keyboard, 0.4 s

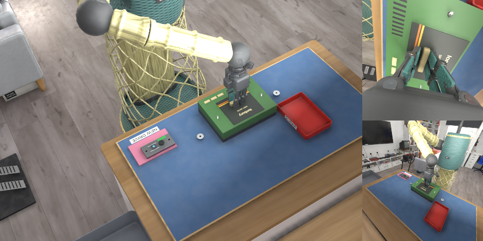R 86 1332 1125, -1 100 0, 49 1 -87, 22. Camera 1429, -7 79 61, 100 9 0

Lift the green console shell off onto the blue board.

> r4 x15
